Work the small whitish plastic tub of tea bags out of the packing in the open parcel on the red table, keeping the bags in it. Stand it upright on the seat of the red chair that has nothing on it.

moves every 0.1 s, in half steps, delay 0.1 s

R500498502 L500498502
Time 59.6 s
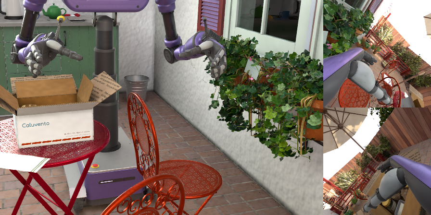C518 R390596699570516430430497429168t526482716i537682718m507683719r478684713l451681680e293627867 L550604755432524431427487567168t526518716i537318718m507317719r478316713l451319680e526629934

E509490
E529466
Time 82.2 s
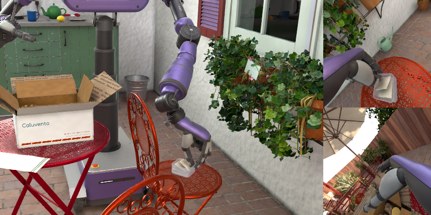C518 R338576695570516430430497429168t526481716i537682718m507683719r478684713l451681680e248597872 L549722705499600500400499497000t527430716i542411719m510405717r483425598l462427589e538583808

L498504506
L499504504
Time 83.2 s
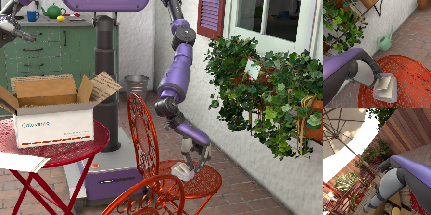C518 R338576695570516430430497429168t526481716i537682718m507683719r478684713l451681680e248597872 L549727705499600500400499497000t527430716i542411719m510406717r483425598l462427589e531586807

L499494508
R499498502
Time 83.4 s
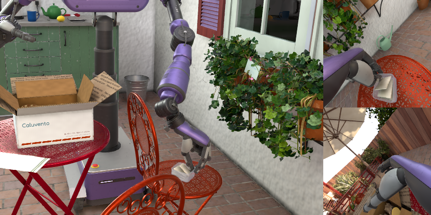C518 R338576696570516430430497429168t526481716i537682718m507683719r478684713l451681680e248597872 L549727705500600500400500497000t527430716i542411719m510406717r483425598l462427589e531586807

hold
hold
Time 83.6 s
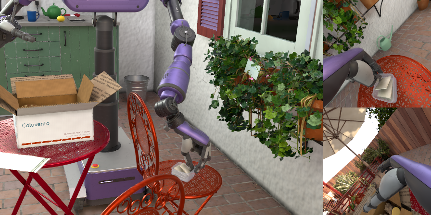C518 R339576695570516430430497429168t526481716i537682718m507683719r478684713l451681680e248597872 L549727705500600500400500497000t526430716i542411719m510406717r483425598l462427589e531586807

hold
hold
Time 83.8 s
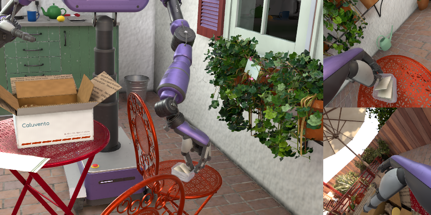C518 R338576695570516430430497429168t526481716i537682718m507683719r478684713l451681680e248597872 L549727705500600500400500497000t527430716i542411719m510406717r483425598l462427589e531586807

Lt501489497i498505498m500503499r499499499
Lt501496498i499499499m500498500r500501503l501501503
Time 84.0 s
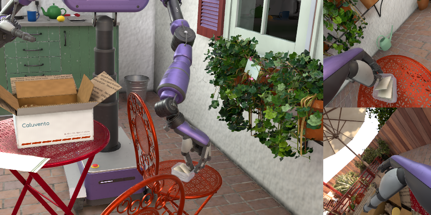C518 R338576695570516430430497429168t526481716i537682718m507683719r478684713l451681680e248597872 L549727705500600500400500497000t527430716i542411719m510406717r483425598l461427589e531586807

Lt500508500i500489501m501490501r500505506l502503510
Lt500517502i502482501m501485502r500504514l501503508
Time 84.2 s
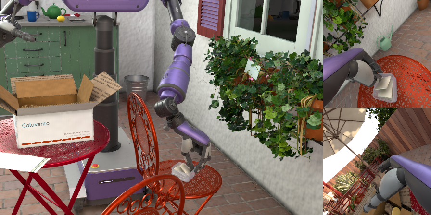C518 R338576695570516430430497429168t526481716i537682718m507683719r478684713l451681680e248597872 L549727705500600500400500497000t527431716i541407719m511402718r483427602l462429593e531586807

Lt500518502i500483501m500487502r500502512l501503510
Lt500510501i499489500l501501507
